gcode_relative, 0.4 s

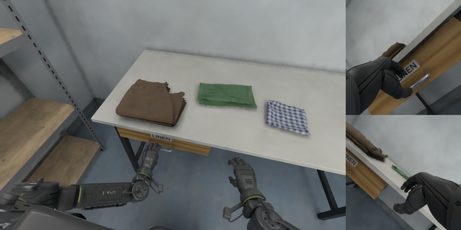R 393 -130 827, 51 17 -85, 84 14 53, 39, tips 12 14 105, 17 65 105, 3 66 105, -11 65 102, -23 67 92. L 453 175 720, 75 0 -66, -66 0 -75, 34, tips 13 -16 104, 18 -63 105, 4 -64 105, -11 -65 102, -24 -66 92. Base. Head 14 49. Camera 128 19 1386, 64 16 -75, 25 -97 0

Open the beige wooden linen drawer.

T1 G91 G1 X0.0 Y0.0 Z0.0 A0.0 B0.0 C0.0 S39.5
T2 G91 G1 X25.5 Y-0.9 Z-24.1 A0.0 B0.0 C0.0 S35.2
